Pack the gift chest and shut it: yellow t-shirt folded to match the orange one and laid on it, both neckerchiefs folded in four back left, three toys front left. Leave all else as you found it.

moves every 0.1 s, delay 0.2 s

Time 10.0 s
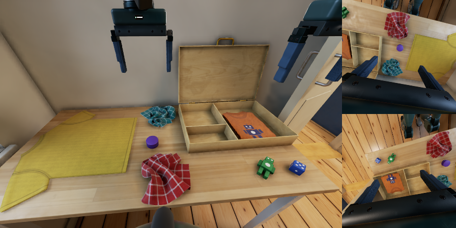C537 R574527316500600501400500496110e616497259 L485530337499600500400499495110e433489285 E497537

hold
E510503
E533511
E567522
E600532
E622539
E629542
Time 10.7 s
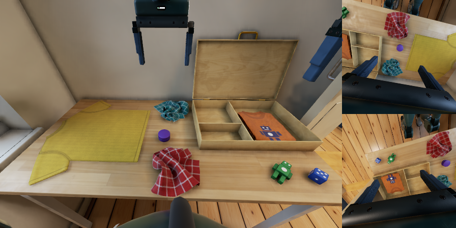C540 R588526304500600501401500512110e620496240 L503529339499600500401499511110e443487295 E506540

E619539
E595531
E559519
hold
hold
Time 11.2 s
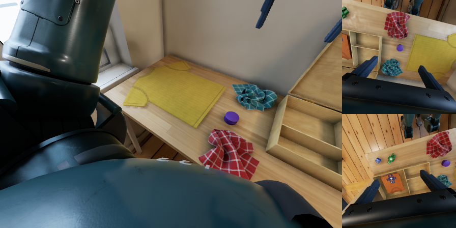C551 R615522243500600501425500566110e605492172 L566525320499600500425499566110e492483318 E541551

hold
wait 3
E498500
E481497
E452492
E418487
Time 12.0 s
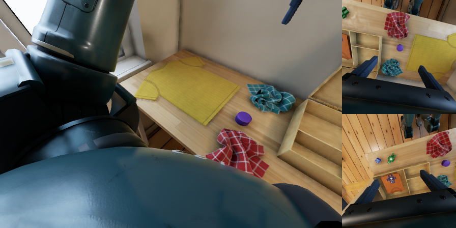C552 R616522236500600501430500571110e601492166 L571525316499600500429499571110e497483319 E545552

E394483
E387482
E400483
E430488
hold
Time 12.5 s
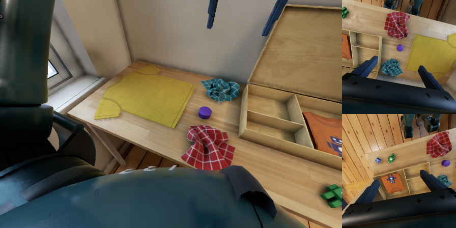C548 R605523279500600501407500538110e619493209 L532526336499600500407499538110e463484310 E522548

hold
hold
hold
hold
hold
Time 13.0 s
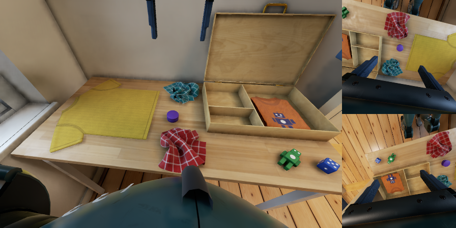C546 R590524302500600501401500514110e620494238 L506527340499600500401499514110e445485298 E508546

R497501501500505500496e501502503 L497501500500495500496
R493503501500510500493e502504506 L494502499500490500492
R488505502500512500500e501504509 L489504498500488500500
R482507504500512500496e499502511 L484506497500488500496
R476509506500512500500 L479509497500488500500
R471511506500511500496 L475510496500488500496
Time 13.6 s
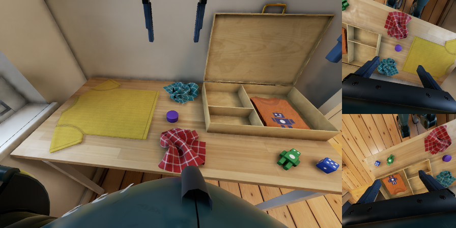C546 R586525303500600501404500528099e620495240 L502528339499600500400499501098e443484297 E508546

R466512507500511500500 L471512495500489500500
R462514508500512500497 L468513494500489499496
R459516509500512500500 L465514494500488499500e467501489
R457518509500512500496e482492524 L463515493499488500496e467501487
R455518509500512501500e479492526 L462516492499488500500e464509491
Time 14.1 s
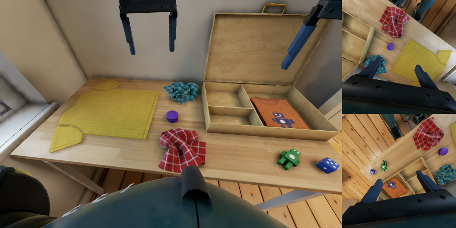C546 R569532307500600500412500548092e615491248 L488534337500600500402500479090e428484294 E508546

R453519510500511501497e474490526 L460518492500488500496e460516493
R451520510500511500500e468488525 L459519492500489500500e461518491
R451521510500512500496e465489526 L459519492500489500496e461522491
R452522510500512500500e464492525 L459519492499488501500e463523490
R452522510501512501496e462495525 L459520491499488501496e464525488
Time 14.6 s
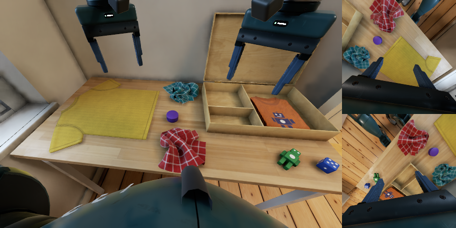C546 R544542312501600500424501565081e602485261 L467543333501600500409501459078e408489289 E508546

R454521510501511501500e462497523 L462519491500489500500e466526486
R455521509500512501497e460499522 L463519491500489500496e467531487
R457522509500512500500e460501520 L465519492500488500500
R460522508501512500496e462504517 L467519492500488500495
R464520507501511500500e466505514 L469519492500488500500
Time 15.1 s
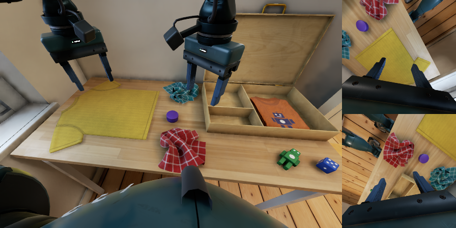C546 R519554317500600500441501581074e581483274 L446554329500600500420500440070e389504282 E508546

R468520506500511501494e468506512 L469521491499488501496e479532484
R470521506500512501500e470507511 L467524490499488501500
R471523505500512500495 L465527490499488500496
R471525504500511500500 L465528489500488500500
R471527505501511500494 L465529488500488500495
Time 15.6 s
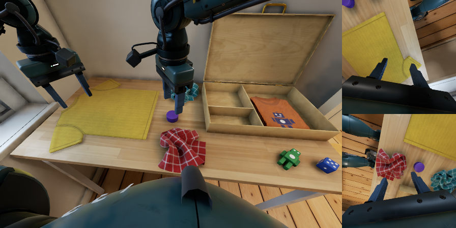C546 R501565321500600500460500591060e562486282 L429565324500600500435500424057e377519273 E508546

R471528505501511500500 L465530488500488500500
R471529505500511500494e476524514 L466531488500488501495
R473530505500511501500e482531518 L467530489500488501500
R475529504501511501494e485532517 L469528489499488500496e497525472
R476527503501511500500e485532515 L471526489499488500500e498516473
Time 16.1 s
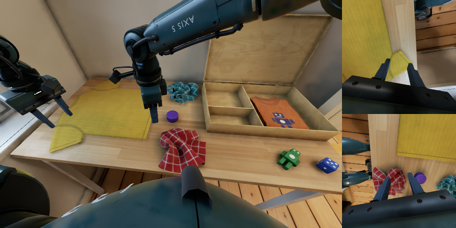C546 R486580324501600499479501598047e547495289 L410581318500600500454501411047e369539258 E508546

R477525503500511500495e485532513 L474524490500488501495e499511476
R482522504500511500500e488528509 L478520493500488501500
R485518503501511500494e491525507 L482517494500487500496
R489512502501511500500e495519505 L488512496500487500500
R493508501500510500500e499513503 L493507498500489500500
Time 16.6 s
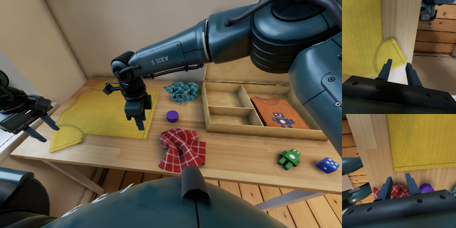C546 R474593325500600500500500600032e539511296 L396593313500600500475500403034e368549245 E508546

R497504500500506501500e501506502 L496503499500493500500
Re501502501
hold
R500499501500500500500
hold
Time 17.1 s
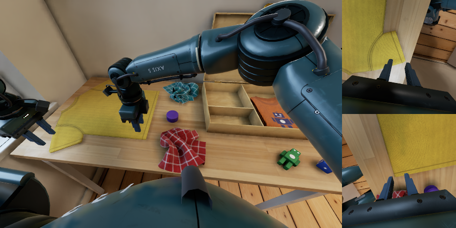C546 R471596326500600500511500599030e537518298 L393596312500600500489500401034e368551242 E508546

R500500500
R500501499 L500501500
R500506500 L500505500
R500511501e500511504 L499511500
R499518501e501520506 L498518501
R499522501e501523506 L498523501
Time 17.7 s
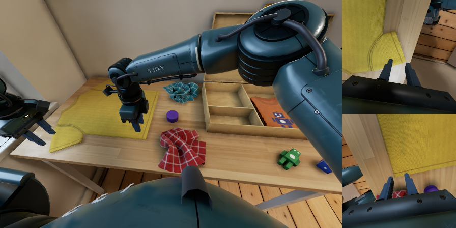C546 R472597326500600500511500599030e537518298 L393597312500600500488500401034e368551242 E508546

R499522501e500523505 L499522501
R499518501e499518503 L499518500e499492499
R499513500 L499513500e499493500
R500508500 L500508500
R500505500 L500505501
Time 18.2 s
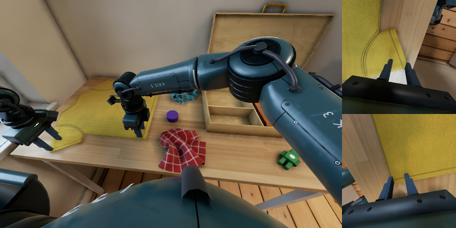C546 R471607326500600500511500599030e537529300 L393607312501600500488500401034e368550241 E508546

R500504500 L500504500
R500503500 L500503500
R500502500 L500502500
hold
R500502500
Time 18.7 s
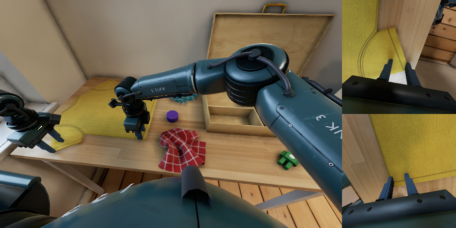C546 R471610327500600500511500599030e537530301 L392610313500600500488500401034e368549242 E508546

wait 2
R500503500 L500502500
Re501508502 L500503500
R500504500
R500505500e503508501 L500504500
Re501507501
hold
L500504500500500500500
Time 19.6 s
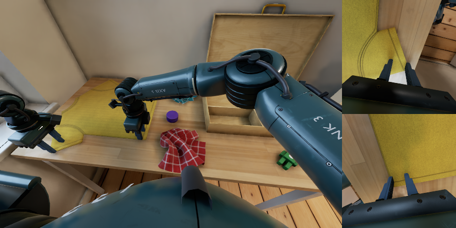C546 R471610327500600501512499599030e538532301 L392610313500600500488500401034e368549242 E508546

hold
R500505500499500500496 L500504500500500500495
R500504501 L500503501
R500503501499500500495 L500502502500500500495
R500503501
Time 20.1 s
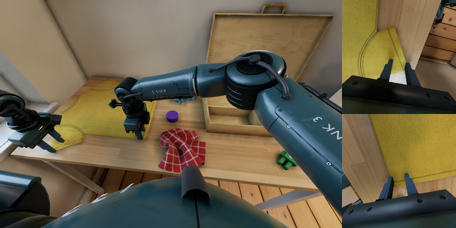C546 R471610327500600501512499599027e538533301 L392610313500600500488500401029e368549242 E508546

R500503501499500499496 L500502502500500500495
L500502503
R500503501500499500496 L500503503500500500495
hold
R500503502499500500496 L500502502500499500495
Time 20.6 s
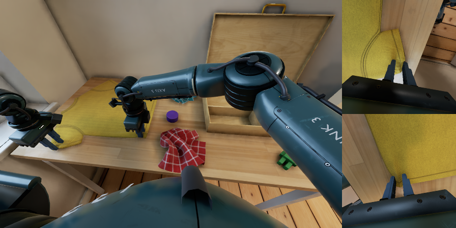C546 R471610328500600500512500599018e537533301 L393610314500600500488500401020e368549243 E508546

L500502503
R500503502500500500495 L500502503500500500495
R501503502500500500495 L500502503500500500495
R501503502
hold
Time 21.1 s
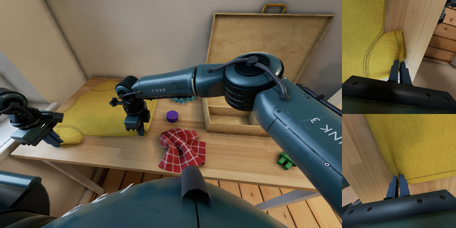C546 R471610329500600500512500599004e537534301 L393610315500600501489500401004e368548244 E508546

L500502501
R500503501500500500490 L500502501500500500490
hold
hold
R501502501 L500499501
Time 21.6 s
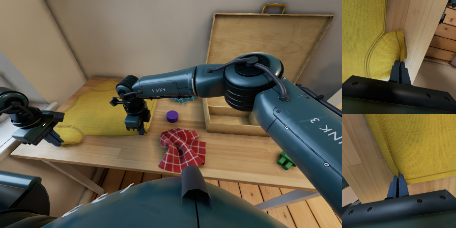C546 R471610329500600500512500599003e537534301 L393610316500600501489500401003e368548245 E508546

R501500501 L500495502
R501499501 L500490503
R500497501 L500487503
R500495501 L500486504
R500494502 L501485506
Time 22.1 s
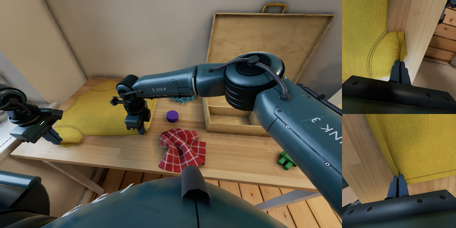C546 R471610329500600500512500599003e538534301 L393607316500600501489501401003e368547245 E508546

R500494502500500501500 L501483508
R500494503 L501482510
R500494504500500501500 L501482512
R501494505500500501500 L502481515
R501494505500500501500 L502481518
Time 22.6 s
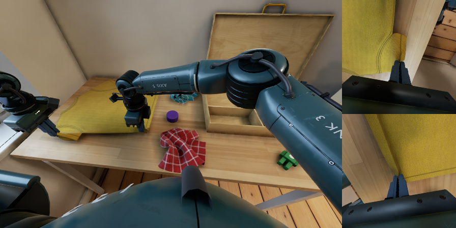C546 R471607330499600500512500599003e538532301 L393599320500600501489500401003e368545248 E508546

R501493506500500502500 L502481520
R501493507500500502500 L502483523
R501494508500500502500 L503484526
R501495508500500502500 L503486528
R501496509500500503500 L503488530
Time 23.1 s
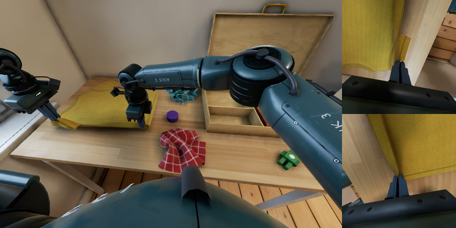C546 R472603334496600501512500599003e540531301 L395589331500600500489500401003e369540258 E508546

R501496510500500503500 L503491532
R501497510500500502500 L504494533
R501498509500500502500 L503498533
R501500509500500503500 L503500532e516486529
R501501510500500503500 L503504532
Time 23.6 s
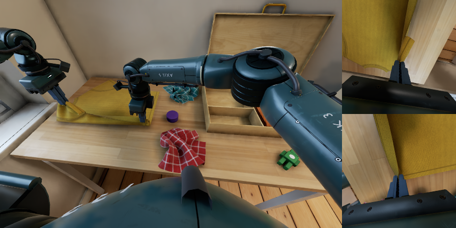C546 R472601339492600501512500599003e541532302 L397584347500600500489500401003e374532274 E508546

R501501510501500503500 L503506531
R501502509501500502500 L503510528
R501503508500500502500 L503511527
R501504507500500502500 L502514524
R501505506 L502516522
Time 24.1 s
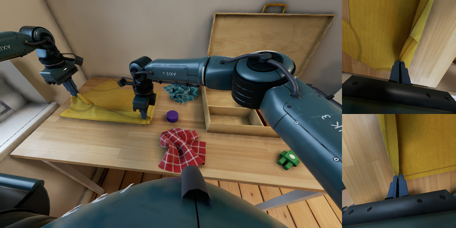C546 R473601344487599502512500599003e542533302 L399587363500600500489500401003e383528288 E508546

R501505506500500501500 L502516518
R500505505500500502500 L502516516
R500505504 L501517513
R501506503 L501517511
R500506502 L500516509
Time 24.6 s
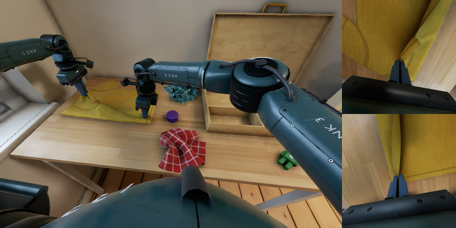C546 R473604347484599502512500599003e542536302 L400596373500600500489500401003e392530299 E508546

R500505502500500501500 L500515507
R500504501 L500514505
R501504501 L500512504
R500504501 L501510503
L501509502
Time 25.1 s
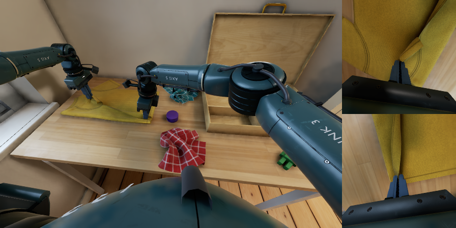C546 R473606348483598502512500599003e542538302 L400604377500600500489500401003e397535303 E508546

R500502500
L500502500
hold
hold
R500499500 L499500497
L499499495
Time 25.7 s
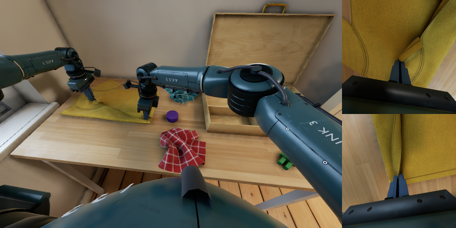C546 R473607348483598502512500599003e542539302 L400607378501600500489500401003e398537304 E508546

L499499494
R500499500500500500510 L499499495500500500510
R500499501500500500507 L500499498500500500508
R500498503500500500514 L500498501500500500513
R500499504 L501498504
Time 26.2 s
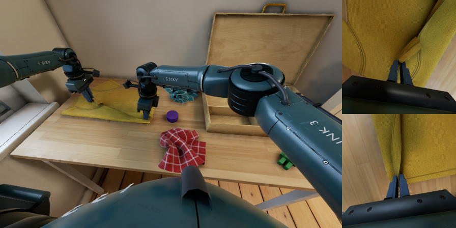C546 R473607348483598502512500599010e542539302 L400606376500600500489500401013e395536302 E508546

R501499505500500500519 L501499506500500500518
R501499506 L501499507
R501497506 L501498507
R501494505500500501500 L501495506
R502491504 L501491506
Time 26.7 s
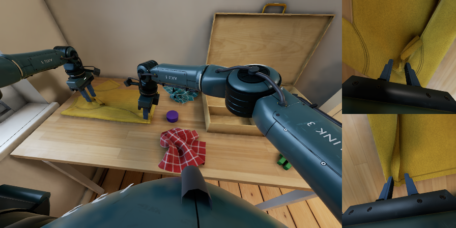C546 R474606351483598502512500599030e540539302 L400606378500600500489500401033e398536304 E508546

R504487504500500502500 L500486506
R504483503 L500483506
R505480503501500502500 L501481506
R505479503501500502500 L501480506
R505480503500500502500 L501480505
